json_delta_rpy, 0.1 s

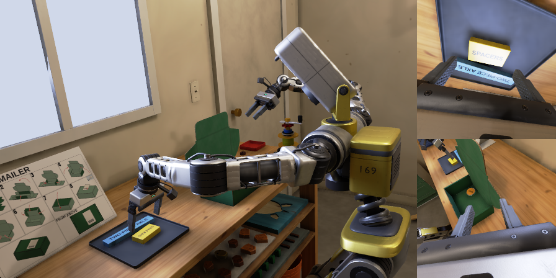R 483 -231 265, 39 73 -56, 89 -44 4, 50. L 535 408 68, 31 2 -95, -6 100 0, 108. Base. Camera -277 1074 622, 59 -76 -29, -80 -59 -10

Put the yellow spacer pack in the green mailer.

{"left": {"position": {"x": 0.0, "y": 0.2, "z": -12.1}}}
